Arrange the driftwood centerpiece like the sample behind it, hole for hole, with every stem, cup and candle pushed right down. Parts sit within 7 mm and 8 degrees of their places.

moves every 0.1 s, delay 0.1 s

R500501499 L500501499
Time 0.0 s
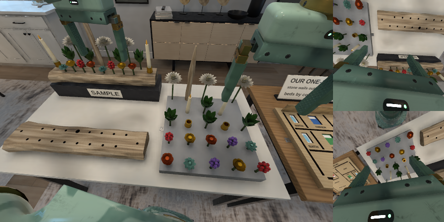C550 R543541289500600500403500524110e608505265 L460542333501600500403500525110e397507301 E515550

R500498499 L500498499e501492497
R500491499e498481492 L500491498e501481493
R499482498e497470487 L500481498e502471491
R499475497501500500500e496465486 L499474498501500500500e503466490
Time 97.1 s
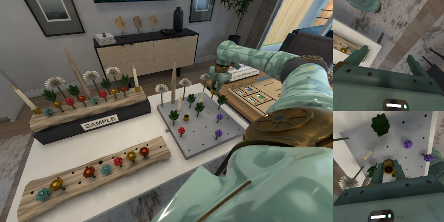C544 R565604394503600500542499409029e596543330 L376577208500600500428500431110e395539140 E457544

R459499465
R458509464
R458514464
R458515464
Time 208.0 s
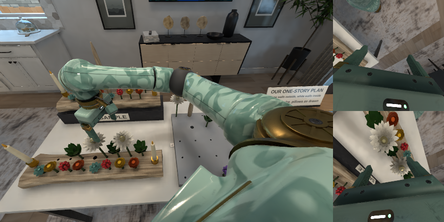C544 R450598328500600502476502403096e519557343 L376576208500600501428500431110e395539140 E457544

R552502519500497499500
R552502519500497499500
R553502519500497499500
R553502520500497499500e554499502
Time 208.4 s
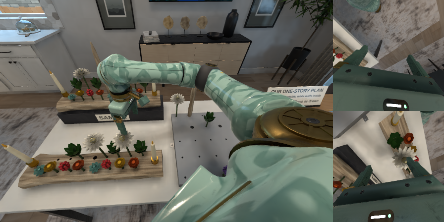C544 R475598337501600501481502402096e541556348 L376576208500600501428500431110e395539140 E457544

R553502520500497500500
R553502519499497500500
R553502519499497499500
R552502519500497499500
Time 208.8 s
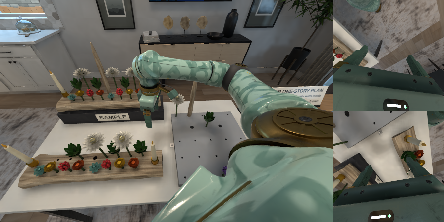C544 R493598344501600501484501401096e564556345 L376576208500600501428500431110e395539140 E457544

R552502520500497499500
R551502519
R548501518500498499500
R540501514500498500500
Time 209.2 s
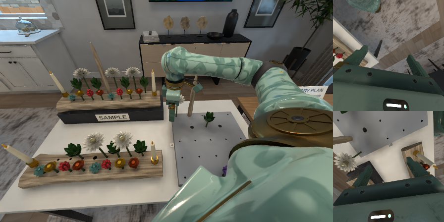C544 R514599351502600500488500401096e584550338 L376576208500600501428500431110e395539140 E457544

R528501510500498500500
R515501506
hold
hold
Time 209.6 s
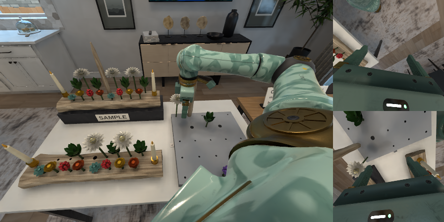C544 R522598354501600500490500401096e591546334 L376576208500600501428500431110e395539140 E457544

hold
R501501500
hold
hold
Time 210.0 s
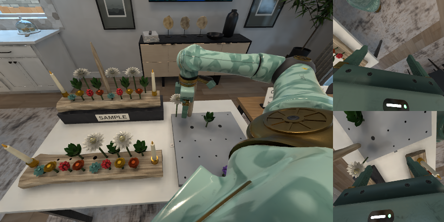C544 R522598354502600500490500401096e591546334 L376576208500600500428500431110e395539140 E457544

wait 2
Re500495501
hold
Re500493501
hold
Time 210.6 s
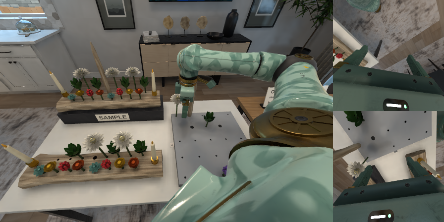C544 R522598354502600500490500401096e591544334 L376576208500600501428500431110e395539140 E457544

hold
hold
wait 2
B503503499
B507508496
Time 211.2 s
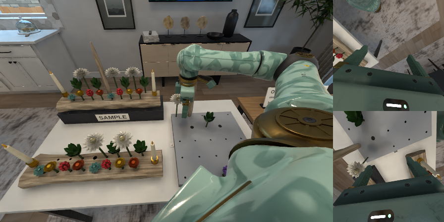C544 R522598354502600500490500401096e590544334 L376576208500600500428500431110e395539140 E457544

B512514494
B516519492
B521523490
B525527488
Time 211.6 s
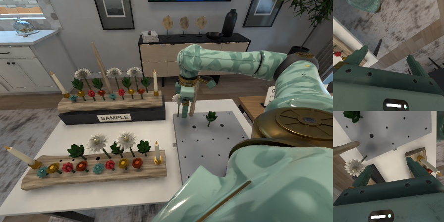C544 R522598354501600500490500401096e589544334 L376576208500600500428500431110e393539140 E457544

B528530486
B530533485
B532536484
B533537483
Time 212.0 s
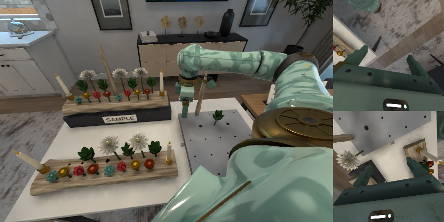C544 R522598354501600500490500401096e588544334 L376576208500600500428500431110e392539140 E457544

B534538483
B534538483
B533537484
B532535484
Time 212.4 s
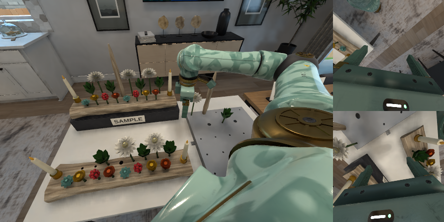C544 R522598354502600500490500401096e591544334 L376576208500600500428500431110e395539140 E457544

B530533485
B527530486
B523527488
B520522490
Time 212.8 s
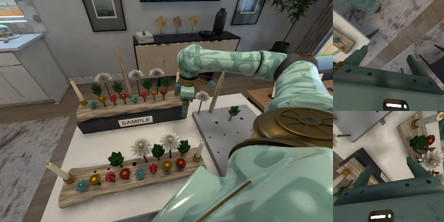C544 R522598354502600500490500401096e590544334 L376576208500600500428500431110e393539140 E457544

B516518492
B512513494
B507508497
hold
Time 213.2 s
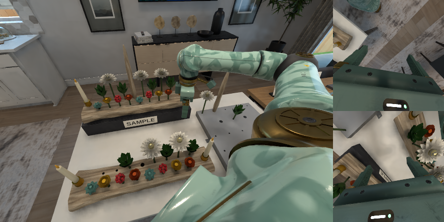C544 R522598354502600500490500401096e591544334 L376576208500600500428500431110e396539140 E457544

hold
hold
hold
hold
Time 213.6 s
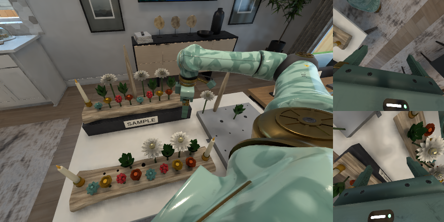C544 R522598354502600500490500401096e590544334 L376576208500600500428500431110e395539140 E457544

R506502502
R516504505
R530507510
R541509514
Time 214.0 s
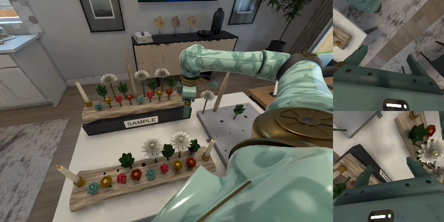C544 R526599356501600500490500401096e595542331 L376576208500600500428500431110e395539140 E457544

R548510517
R551510519500500500480
R552510519
R553510519
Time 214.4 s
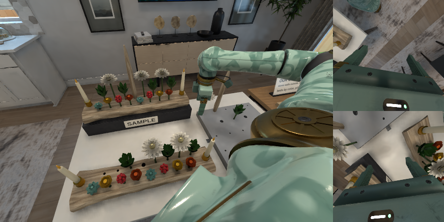C544 R546603363501600499490499401076e605537321 L376576208500600501428500431110e395539140 E457544

R553511519e515493480
R552511519e512496483
R552510519e509498487
R553510519e507500490
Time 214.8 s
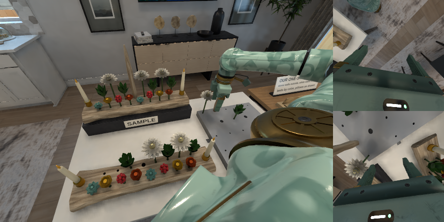C544 R571607371501600498490499401076e610534315 L376576208500600501428500431110e395539140 E457544

R553510519
R552511519
R551511519
R551511519501500499500
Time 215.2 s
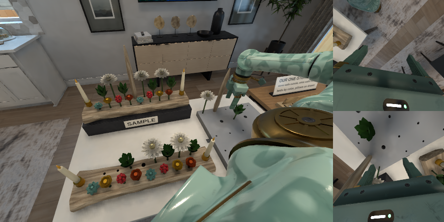C544 R590611378501600498490498401076e610535314 L376576208500600501428500431110e395539140 E457544

R549511518
R544512516
R529514511
R514515505
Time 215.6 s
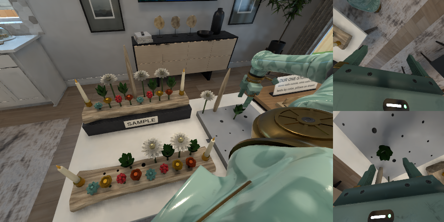C544 R610615384501600498490498401076e608538318 L376576208500600501428500431110e395539140 E457544

R503510502
hold
hold
hold
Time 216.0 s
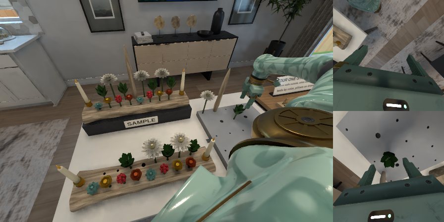C544 R611618385502600499490499401076e607539319 L376576208500600501428500431110e395539140 E457544

R497516500
R494529500
R494533501
R497528501
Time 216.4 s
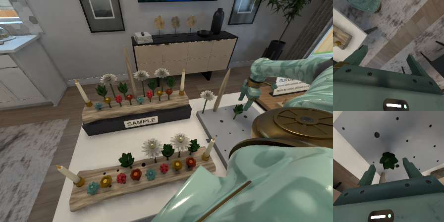C544 R610625385502600498490499401076e604541322 L376576208500600500428500431110e395539140 E457544

R499520500
R500512500
R500506499
hold
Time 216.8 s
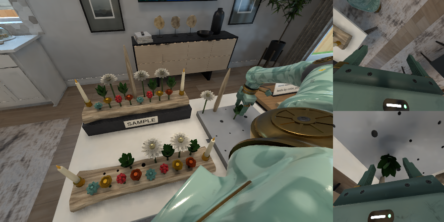C544 R609632385502600498490499401076e603542324 L376576208500600501428500431110e395539140 E457544

hold
R500501500500500500465
hold
hold
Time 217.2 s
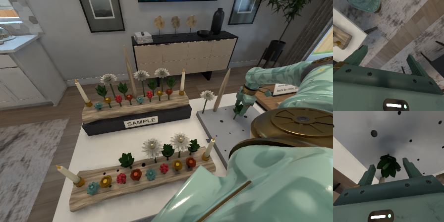C544 R609632385502600499490499401058e603542324 L376576208500600500428500431110e395539140 E457544

hold
R501500500
R501494500
R500487500
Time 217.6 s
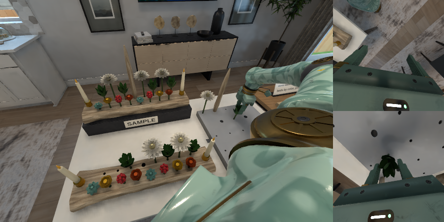C544 R609632385502600499490499401047e603542323 L376576208500600500428500431110e395539140 E457544

R500479500
R500472499
R498465499500500500495
R495461498e511493487
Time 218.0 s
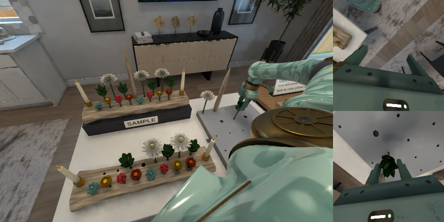C544 R609620385502600499490499401046e606539319 L376576208500600500428500431110e395539140 E457544

R484459495e511494485
R473460491
R460471486
R451484483
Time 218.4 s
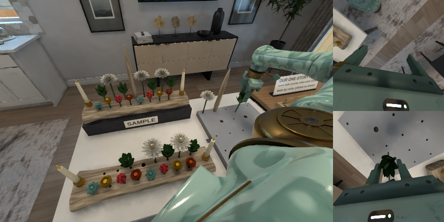C544 R599604382502600500489500401046e611535313 L376576208500600500428500431110e395539140 E457544

R446496482
R445502482
R444504481
R443504480
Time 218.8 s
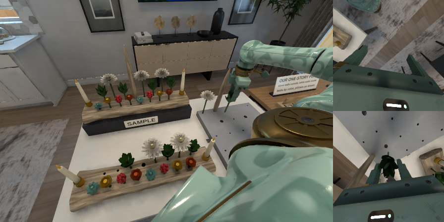C544 R577602375503600500490500401046e610534314 L376576208500600500428500431110e395539140 E457544

R444505481
R444505481
R445504481
R445503481
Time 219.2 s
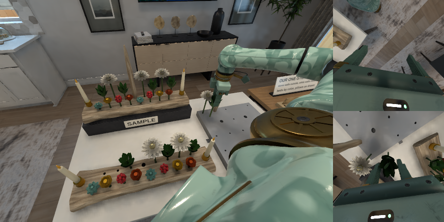C544 R556604369503600500490500401046e605536321 L376576208500600500428500431110e395539140 E457544

R445504481
R445504481
R446503482
R446503482
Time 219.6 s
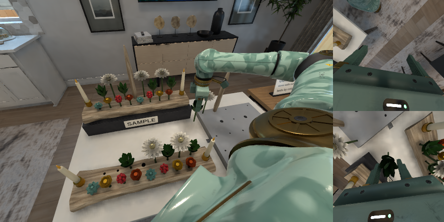C544 R534605361502600500490500401046e595543331 L376576208500600500428500431110e395539140 E457544

R446503482e462514526
R446504482
R446503482
R446504481
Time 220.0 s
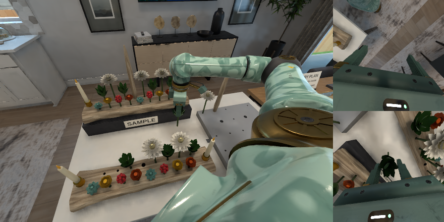C544 R511606354502600501490501401046e578549341 L376576208500600500428500431110e395539140 E457544

R446503481
R446503482
R446503481
R446503479
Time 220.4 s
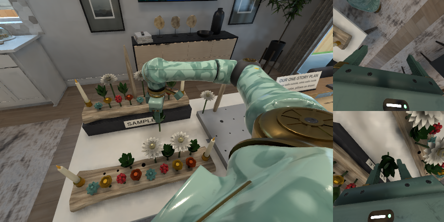C544 R488607347502600501490501401046e556553347 L376576208500600500428500431110e395539140 E457544

R448503476
R450503473
R453503469
R454503467
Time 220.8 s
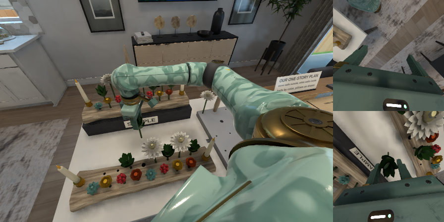C544 R467608337502600501490501401046e534555347 L376576208500600500428500431110e395539140 E457544

R456503464
R458503461
R461502458
R463502457
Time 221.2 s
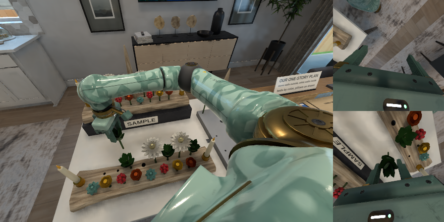C544 R448609322502600502490502401046e514554341 L376576208500600500428500431110e395539140 E457544

R466503457e460502478
R470505460
R480509473
R491513487
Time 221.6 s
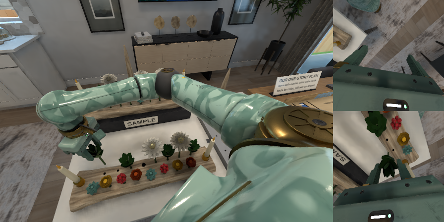C544 R435610305502600502490502401046e499556333 L376576208500600500428500431110e395539140 E457544

R498510496
hold
hold
hold
